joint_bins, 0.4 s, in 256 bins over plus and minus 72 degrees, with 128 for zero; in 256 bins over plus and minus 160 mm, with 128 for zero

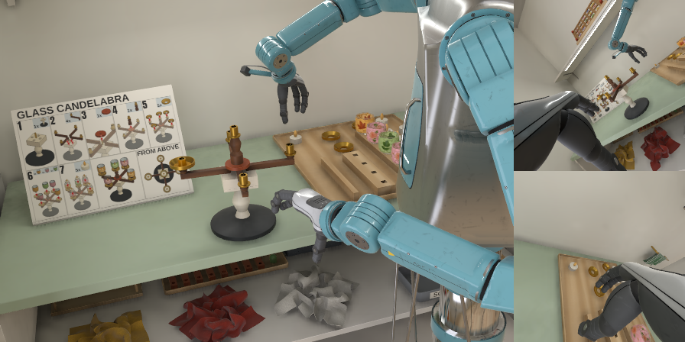R joints 85 59 -107 90 64 -97 146, 420 -480 174, 0 -1 -100, -35 -94 1, 67, tips 15 6 124, 24 88 126, 6 88 125. L joints -24 29 -13 134 45 -32 -27, 325 114 173, 39 -37 -84, -62 57 -54, 96, tips 15 12 123, 21 -106 124, 4 -106 125. Torso joints 417. Base. Camera 171 1050 763, 21 -87 -44, -98 -19 -8

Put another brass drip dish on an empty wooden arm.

115 141 129 117 133 138 136 179 128 128 128 128 128 128 128 128 128 128 128 128 128 128 128 128 255 128 128 128 128 128 128 128 128 128 128 128 128 128
